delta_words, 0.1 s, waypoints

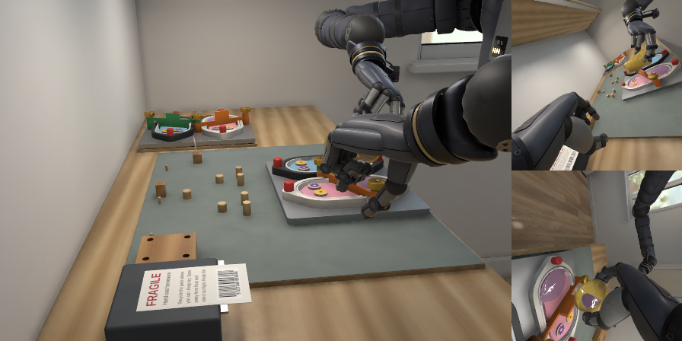R 181 232 806, -48 81 -33, 56 0 -83, 54, tips 16 11 125, 24 81 126, 7 79 125, -10 43 56, -22 41 51. L 109 214 514, -23 91 34, 50 41 -76, 17, tips 15 -24 124, 15 -69 125, 6 -43 74, -10 -40 66, -21 -39 60. Base. Camera 360, -1 33 94, 100 3 0

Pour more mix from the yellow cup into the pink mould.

R right 0 tipaway 0 close 14t500511499i500495499m500495499r500500500l500500500 L away 1 tipaway 0 close 1t500501500i500500500m500500500r500501499l500500499 B500500500
